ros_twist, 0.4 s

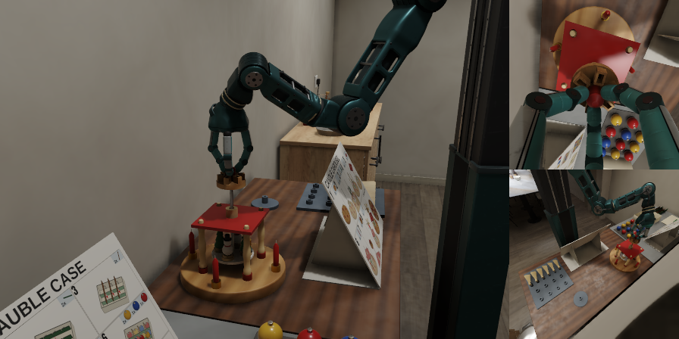R 520 159 292, -1 -1 -100, -90 44 0, 18, tips 0 -16 152, 16 9 152, -15 9 152. Base. Camera 341 1203 612, 11 -95 -29, -99 -11 -1

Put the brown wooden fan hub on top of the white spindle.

twist: {linear: {x: 0.000, y: 0.000, z: 0.000}, angular: {x: 0.00, y: 0.00, z: 0.00}}
gripper: {position: 0.029}
thumb: {thumb_x: 0.000, thumb_y: -0.020, thumb_z: 0.001}
index: {index_x: 0.015, index_y: 0.010, index_z: 0.001}
middle: {middle_x: -0.014, middle_y: 0.010, middle_z: 0.001}
cmd_vel: {linear: {x: 0.000, y: 0.000}, angular: {z: 0.000}}
